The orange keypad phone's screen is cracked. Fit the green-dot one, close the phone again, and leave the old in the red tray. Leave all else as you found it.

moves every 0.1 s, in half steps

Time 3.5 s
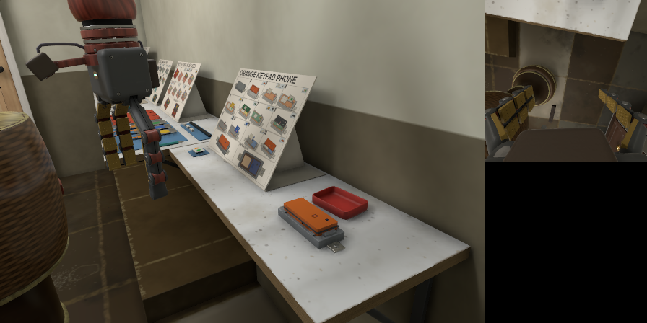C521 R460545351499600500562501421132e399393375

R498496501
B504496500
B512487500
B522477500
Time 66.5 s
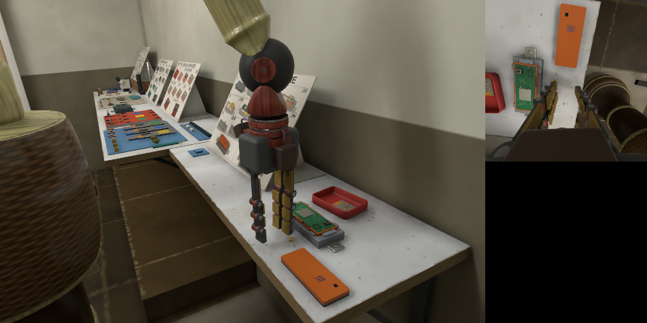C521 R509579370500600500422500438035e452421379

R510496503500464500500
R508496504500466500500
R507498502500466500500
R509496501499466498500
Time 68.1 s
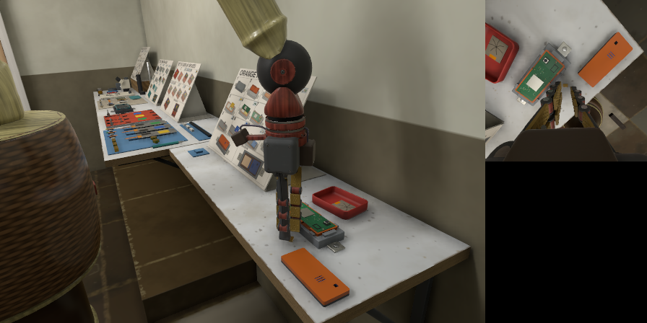C521 R515581371500600501466501406018e456425379

R498510501
R498504501
R496504499
R496504499
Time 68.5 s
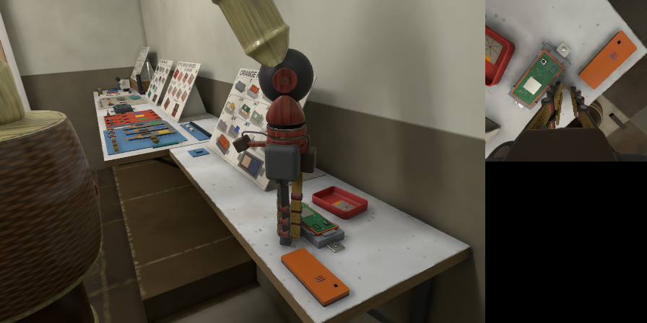C521 R515583371500600500466500406018e457427379

hold
hold
R498504501
R500508500500500500491
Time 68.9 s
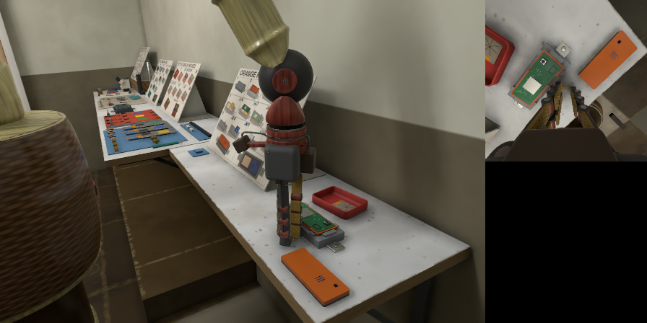C521 R515583371500600500466500406018e457427379

hold
hold
hold
R500508500499500498500
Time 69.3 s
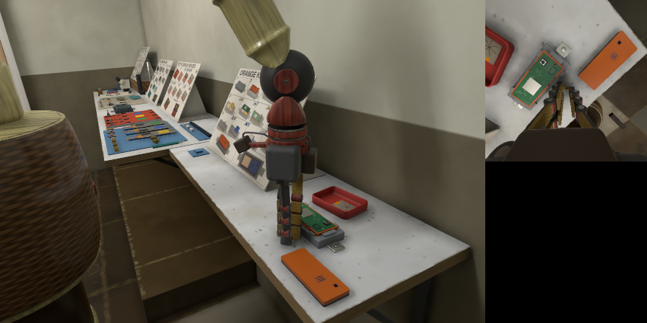C521 R516583371500600500466500406012e457428379

hold
hold
R496506501500500500497
hold
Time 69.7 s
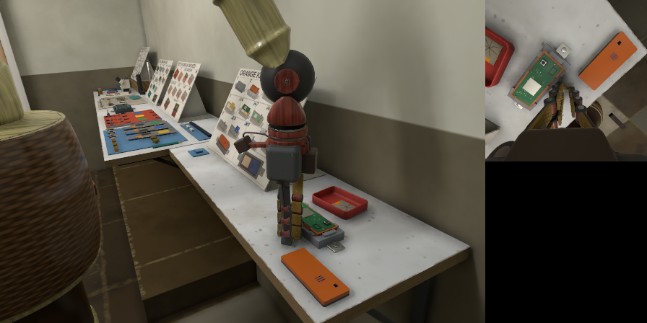C521 R516583371500600500466500406011e457427379

hold
R496504501
R494500502
R494498502
R494496500
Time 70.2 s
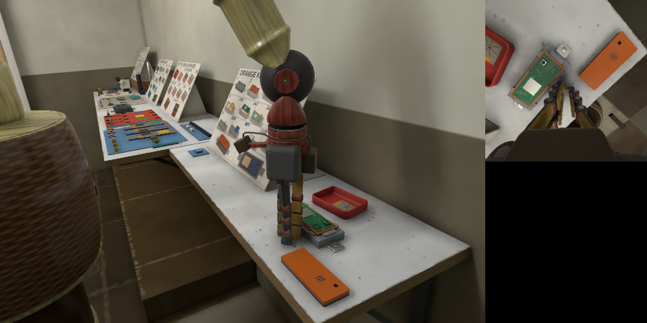C521 R516583371500600500466500406011e457427379

R496494499
R496492499
R498490501
R498488501
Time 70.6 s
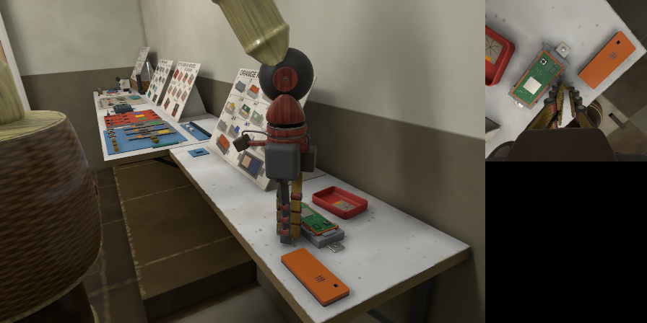C521 R515583371500600500466500406011e457426379

hold
hold
hold
R498484501
R498472501
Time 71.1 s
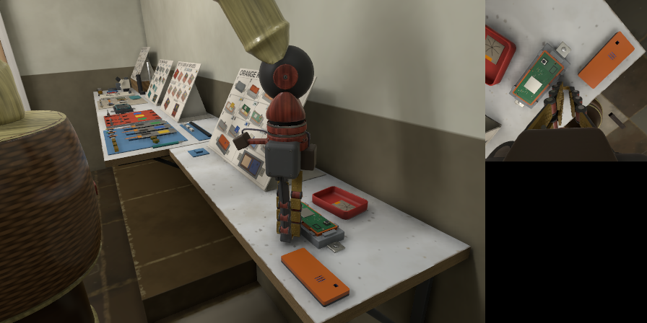C521 R515581371500600500466500406011e456425380

R502464499499496498500
R504466501500490500500
R509476501500482500500
R513486500500474500500
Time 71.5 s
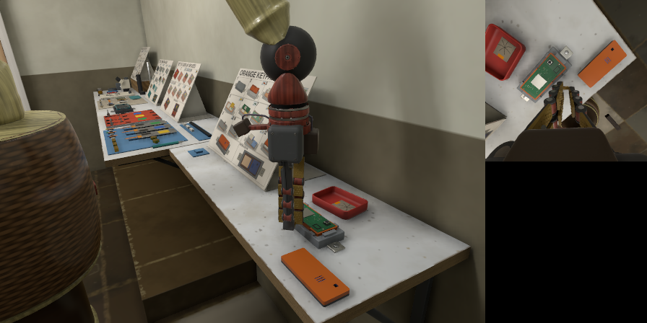C521 R517575371500600500473500404011e454422380

R513496500500470500500
R515496499500470500500
R515496501500470500500
R515496501500470500500
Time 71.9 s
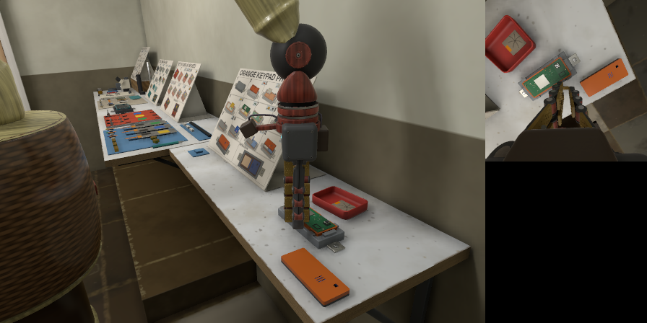C521 R520575371500600500495500400011e455423380

R515498501500472500500
R516496498499472498500
R515496499499470498500
R513496500500470500500
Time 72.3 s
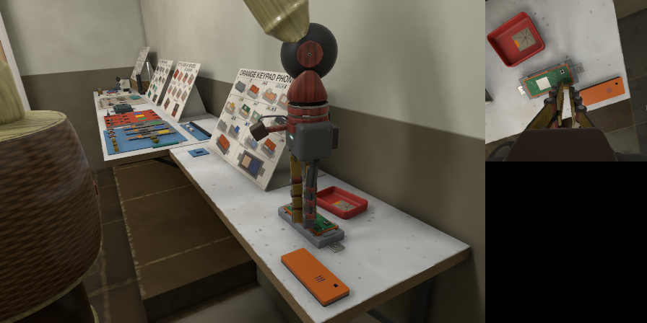C521 R524575371500600500517500401011e457425380

R515496501500472500500
R517496500499472498500
R515498499499470498500
R513496500500474500500
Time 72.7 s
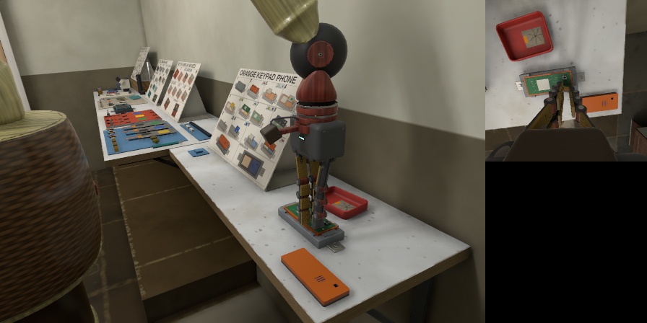C521 R528575371500600500537500407011e459427380

R508496499500484500500
hold
hold
hold
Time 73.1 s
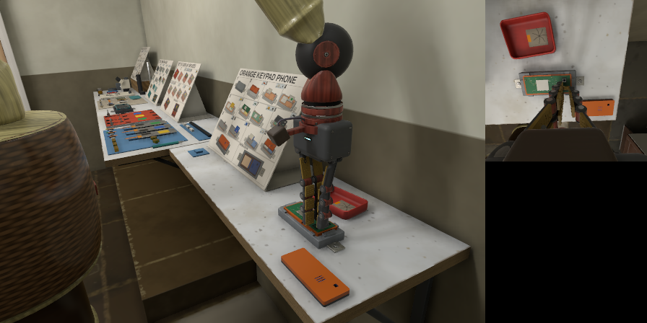C521 R529575371500600500544500410011e459427380

R490496502
R484498502
R485500501
R494502500
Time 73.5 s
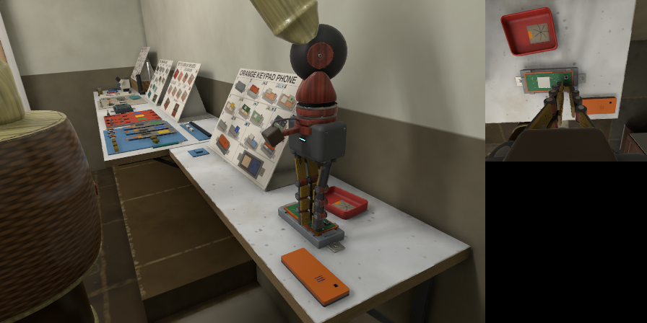C521 R527576371500600500544500410011e459427380

R498502501
R498502501
R498500501
R498500501
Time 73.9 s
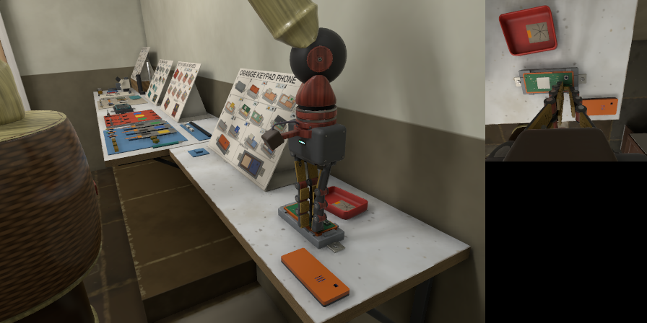C521 R527577371500600500544500410011e459427380

hold
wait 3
R498496501
R500498500
hold
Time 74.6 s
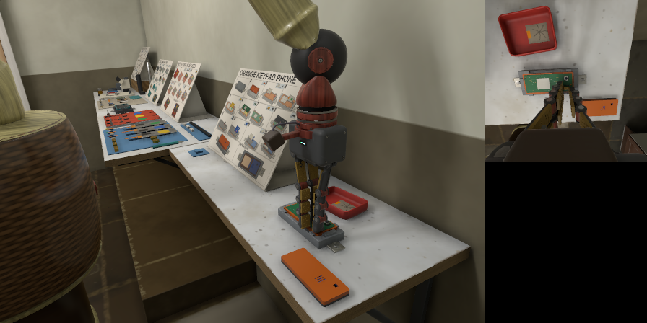C521 R528577371500600500544500410011e459428380

R497500499
hold
hold
R496498499
R496496499
hold
R496498501
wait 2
R496496501500496500500
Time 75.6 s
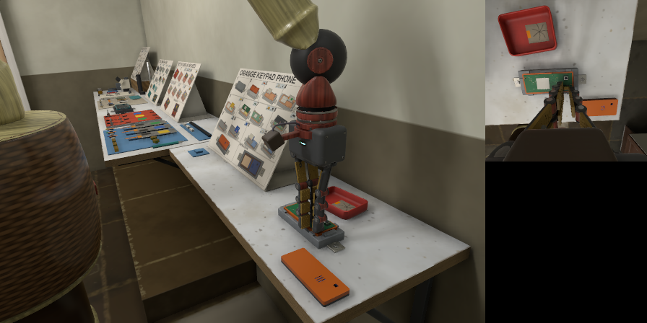C521 R527577371500600500544500410011e459428380

R496496501500494500500
hold
R498498501
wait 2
R499498498
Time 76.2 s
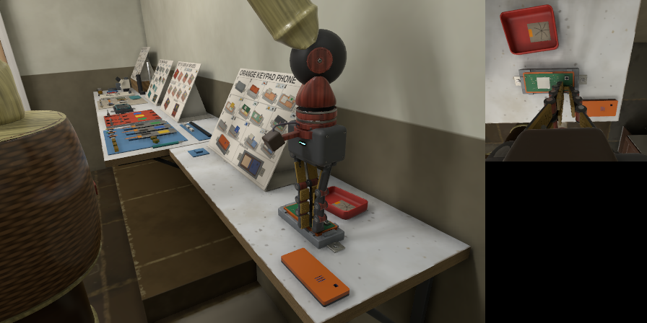C521 R527577371500600500546500411011e459428380

hold
hold
hold
R497498499500500500506
hold
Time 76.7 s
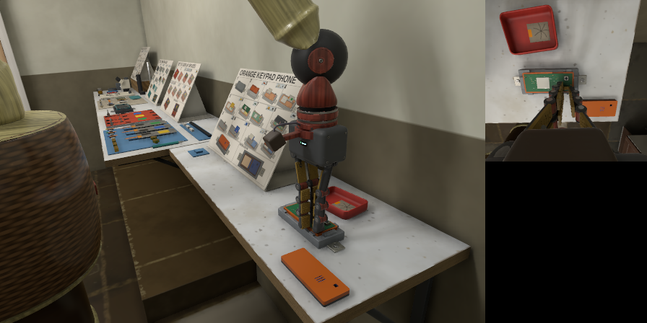C521 R528577371500600500546500411011e459428380

hold
hold
hold
R498498501
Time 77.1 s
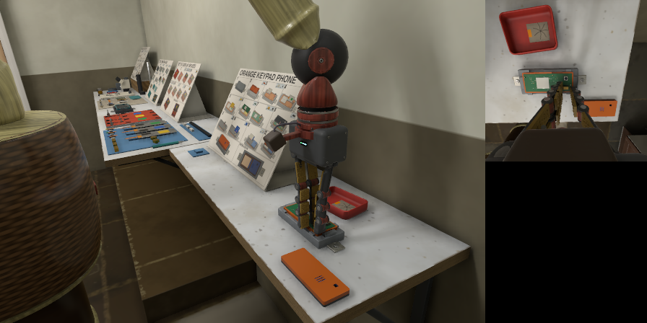C521 R528577371500600500546500411017e459428380

R498496501
R498492501
R498488501
R496480501
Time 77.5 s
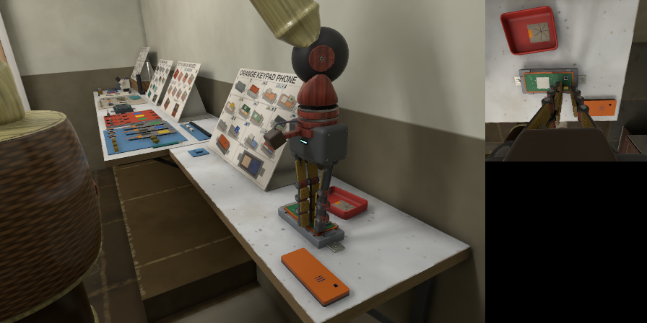C521 R528576371500600500546500411017e459427380

R496480501
R498486501
hold
hold
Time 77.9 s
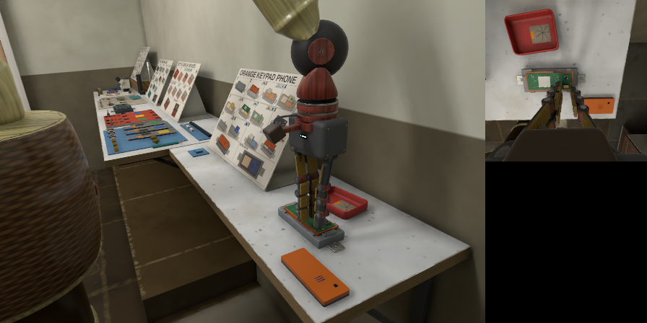C521 R528574371500600500546500411017e458426380

hold
R498502501
R500508500
R500510500
